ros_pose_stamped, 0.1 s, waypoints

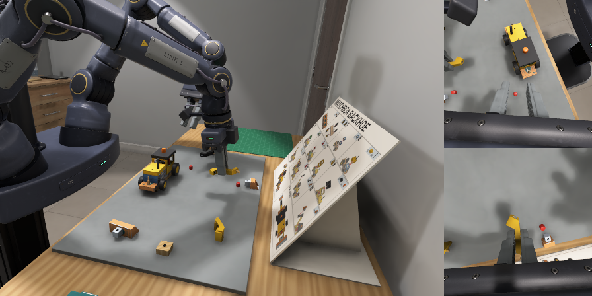R 578 -9 82, 15 8 -98, 12 99 10, 8. L 447 102 159, -18 -47 -87, -91 41 -3, 26. Base. Camera 686 -623 369, -17 92 -35, 98 21 7
right_pose: {position: {x: 0.5777, y: -0.0090, z: 0.0816}, orientation: {x: 0.063, y: 0.994, z: 0.047, w: 0.074}}
right_gripper: {position: 0.0079}
left_pose: {position: {x: 0.4469, y: 0.1025, z: 0.1590}, orientation: {x: 0.522, y: -0.813, z: 0.153, w: 0.209}}
left_gripper: {position: 0.0257}
base: {forward: 0.0000, left: 0.0000, turn_left: 0.000}

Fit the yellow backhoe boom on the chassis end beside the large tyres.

right_pose: {position: {x: 0.5495, y: -0.0088, z: 0.1049}, orientation: {x: -0.190, y: 0.972, z: 0.044, w: 0.131}}
right_gripper: {position: 0.0052}
left_pose: {position: {x: 0.4624, y: 0.0944, z: 0.1692}, orientation: {x: 0.669, y: -0.649, z: 0.143, w: 0.333}}
left_gripper: {position: 0.0264}
base: {forward: 0.0005, left: -0.0009, turn_left: 0.000}
